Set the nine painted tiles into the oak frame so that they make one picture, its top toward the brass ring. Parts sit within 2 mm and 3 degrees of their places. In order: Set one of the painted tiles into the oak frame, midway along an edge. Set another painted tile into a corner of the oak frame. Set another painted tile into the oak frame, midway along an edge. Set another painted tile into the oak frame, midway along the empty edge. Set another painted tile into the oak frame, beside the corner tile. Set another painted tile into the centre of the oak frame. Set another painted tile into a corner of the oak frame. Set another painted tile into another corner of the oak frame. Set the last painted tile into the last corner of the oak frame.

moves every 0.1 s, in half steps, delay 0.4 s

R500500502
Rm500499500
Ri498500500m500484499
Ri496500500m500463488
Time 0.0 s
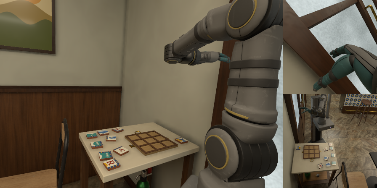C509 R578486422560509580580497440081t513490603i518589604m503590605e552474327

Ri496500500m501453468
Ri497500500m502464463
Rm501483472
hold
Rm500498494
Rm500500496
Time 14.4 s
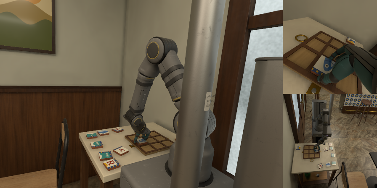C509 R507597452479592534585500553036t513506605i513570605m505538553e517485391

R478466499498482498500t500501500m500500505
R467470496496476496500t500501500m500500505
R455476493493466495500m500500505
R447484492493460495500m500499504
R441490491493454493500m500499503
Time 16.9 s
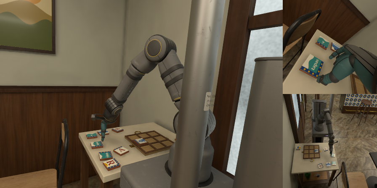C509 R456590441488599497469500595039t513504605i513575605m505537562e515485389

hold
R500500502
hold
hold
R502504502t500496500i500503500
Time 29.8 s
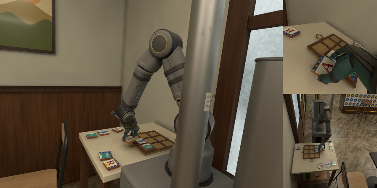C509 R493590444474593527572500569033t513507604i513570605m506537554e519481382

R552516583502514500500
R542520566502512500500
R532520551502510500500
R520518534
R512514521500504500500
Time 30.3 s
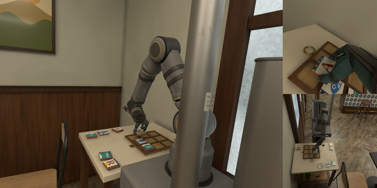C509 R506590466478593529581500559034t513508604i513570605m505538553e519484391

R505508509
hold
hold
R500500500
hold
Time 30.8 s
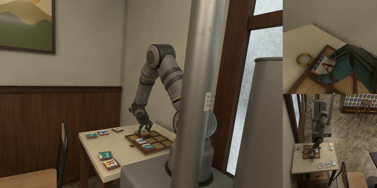C509 R512594475480593531584500554034t513508604i513570605m505538553e517489399

hold
R502502502
R502506502
R502508502
R500510502
R500510502
R500510502
hold
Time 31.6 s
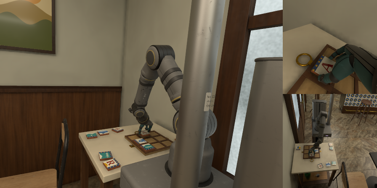C509 R512595475480593531584500554034t513508604i513570605m505538553e517490399

hold
hold
Rt501506500i500494500
Rt499500500i500499500
Rt500499500i500501500
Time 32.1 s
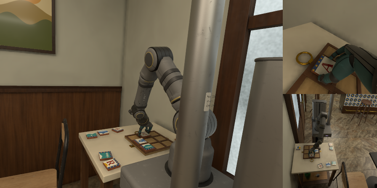C509 R512597476480593531584500554034t513507604i513570605m505538553e516491400

R500498500t500498500i500502500
R500490500t500498500i500502500
R502482500t500497500i500502500
R506472499498496500500t500498500
R510466501496492498500m500499504
R518466500493484495500i500501500m500499506
R528468501491478493500m500499506
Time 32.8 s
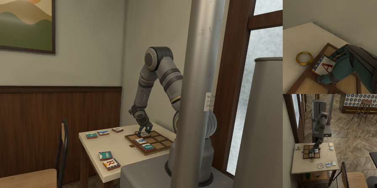C509 R512596475480593531584500554037t513505604i512573605m505538553e516491400

R538476500487468489500t500501500m500500505
R546484499484462488500
R548492498484458486500m500500502
R550496498486458483500
R548498500488458483500m500500501
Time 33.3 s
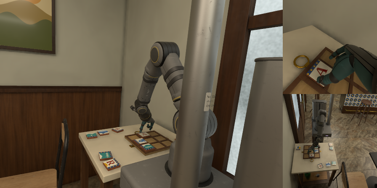C509 R515590475480594527580500560040t513503604i512574605m505536558e521487397

R548500498488458481500
R548500498490458481500
R548498498490458481500
R548500496492460481500
R548500496492460481500
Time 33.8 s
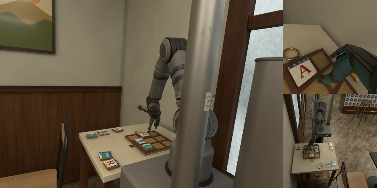C509 R525588474485598511558500581039t513504604i512574605m505536562e529483396

R546500497494460481500
R544500497496460480500
R544500495498460480500
R546500495497460478500
R548500494499458478500
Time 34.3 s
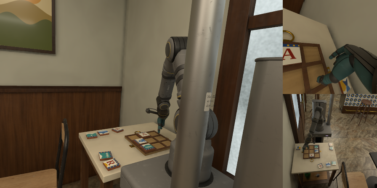C509 R536588473498600501530500595039t513504604i512574605m505537562e533482396

R548500494499458478500
R548500494502458480500
R550500494504458479500
R549504492506458479500
R549510492506458479500
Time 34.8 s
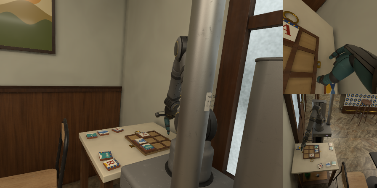C509 R547588472514599500499500600039t513504604i512574605m505537562e542481396

R545516493508460481500
R540522493506464483500
R532524494507472487500
R524524497505480491500
R516522498504486496500
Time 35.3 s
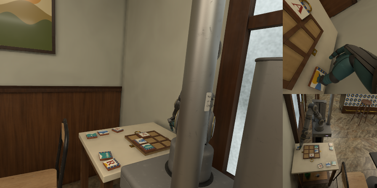C509 R558589471528595509468500595039t513504604i512574605m505537562e557482394

R510518499502492496500
R504510500502496498500
hold
hold
R500500500
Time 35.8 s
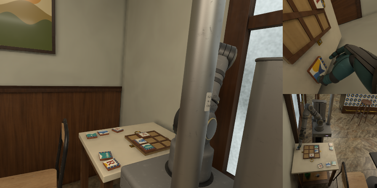C509 R565593470534592520449500586039t513504604i512574605m505537562e570486393

hold
Rt500497500i500503500
R500504502t500496500i500504500
R502510502
R506518503
R509522505
R509522505
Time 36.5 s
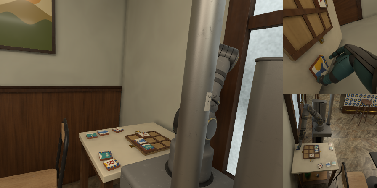C509 R565595470535591521447500585040t513504604i512575605m505537562e571487394

R507516505
R502510504
hold
hold
hold
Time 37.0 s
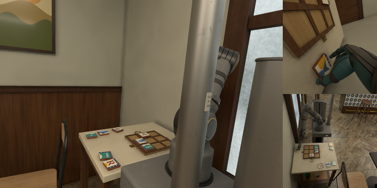C509 R567598470535591521447500585044t513500604i512578605m505537562e574489396

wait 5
Rt500505500i500496500
hold
Rt500505500i500496500
Rt500504500i500496500
Rt500504500i500496500
Rt500504500i500496500
Rt500499500i501500500
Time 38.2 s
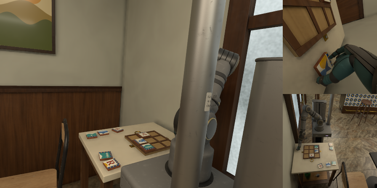C509 R567600471535591521447500585040t513504604i512575605m505537562e574490397

Rt500503500i500496500
Rt501508500i501491500m500500497
Rt501511500i501489500
R498496500
R498490500t501512499i501489499m500500497
R498480500498502500500
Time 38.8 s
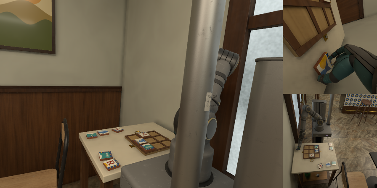C509 R567600471535591521447500585035t512507604i513572605m505537562e574490397

R496470500498506500500i500489499m500500497
R490464501500512500500t500511499m500500497
R486462502500518500500
R482464502500524500500
R478468503500530500500m500501498
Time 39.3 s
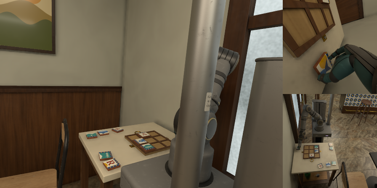C509 R567598471535591521448500585033t513508605i513571605m505537557e573489396

R474474503500532500500
R474480503500534500500
R474488503500532500500
R476494503500532498500
R476498503500532498500
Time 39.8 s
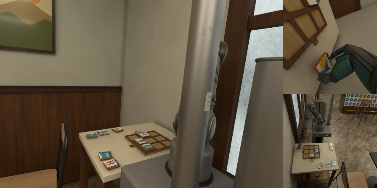C509 R564590471537592515463500593033t513508605i512571605m506537554e561483394

R476500503500534498500
R472500503500536500500
R472500503500540500500
R468500502500544500500
R468502500500546500500
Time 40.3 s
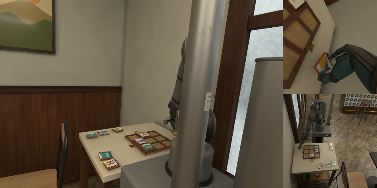C509 R558588471540591505486500599034t513508605i512571605m505538553e547481396

R466500502500546500500
R468500502500546500500
R466500502500548502500
R468500502498548502500
R466500502498548500500
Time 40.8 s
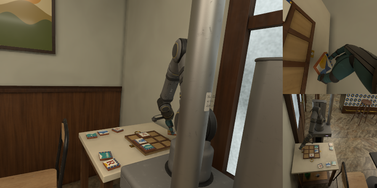C509 R552588471540591493518500598034t513508605i512571605m505538553e540483399

R468500502500546500500
R468500502500546500500
R468504504500546500500
R470508503500544500500
R472514503500540500500
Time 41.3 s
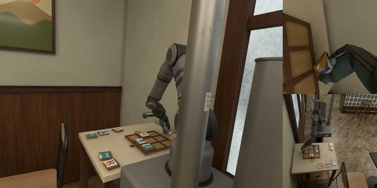C509 R545588471534591478552501586034t513508605i512571605m505538553e536487405

R476518501500534500500
R482520500500528500500
R488520501500520500500
R494516501500512500500
R496512500500506500500
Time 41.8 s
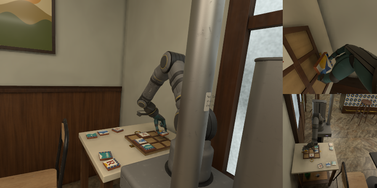C509 R537590471525591469577501564034t513508605i512571605m505538553e532494412

hold
R500502500
hold
hold
hold
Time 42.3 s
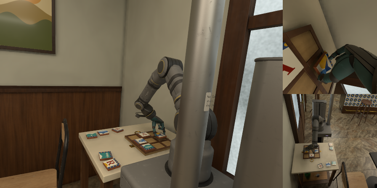C509 R535594471521591466584501554034t513508605i512571605m505538553e530499416

R502502500
R504506502
R504508502
R502510502
R500510500
R500512500
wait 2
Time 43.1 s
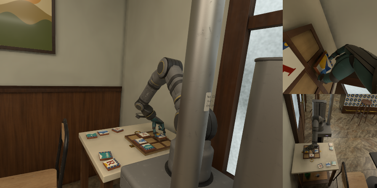C509 R536595471521591466584501554034t513508605i512571605m505538553e530500416

hold
R500498500
hold
R502496498t499511499m500500499
R504496496
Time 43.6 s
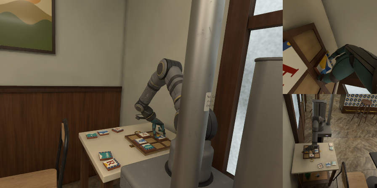C509 R536597471521591466584501554034t513508604i512571605m505538553e530501417

hold
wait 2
R500502500
hold
R500504500
hold
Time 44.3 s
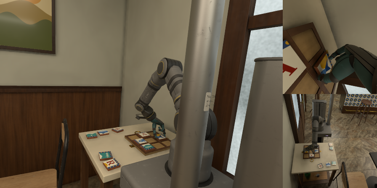C509 R536596470521591466584501554034t513508604i513571605m506538552e530500417

hold
hold
R502498500
hold
R502496498
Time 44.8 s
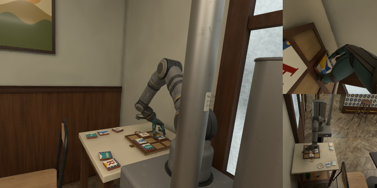C509 R536597471521591466584501554034t513508604i512571605m506538552e530501417

R504498496
hold
hold
R502500498
hold
R502502500
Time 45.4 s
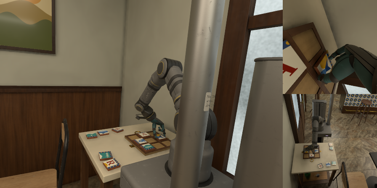C509 R536596470521591466584501554034t513508604i513571605m506538552e530500417

R502504500
hold
R502502498
hold
hold
Rt499506500i500494500
